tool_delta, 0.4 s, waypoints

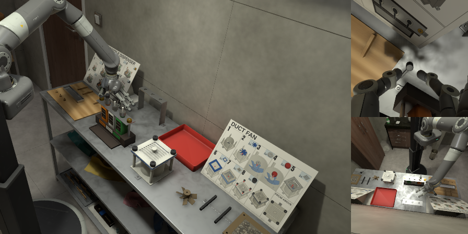R -263 917 1370, 0 100 -1, 98 0 -22, 32, tips 0 -29 176, 30 125 157, 0 27 178, -30 125 157. Base. Camera 978, 7 57 82, 99 -13 0

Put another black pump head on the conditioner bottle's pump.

R500502535500501500501t500500500i500500500m500500500r500500500 B500500500
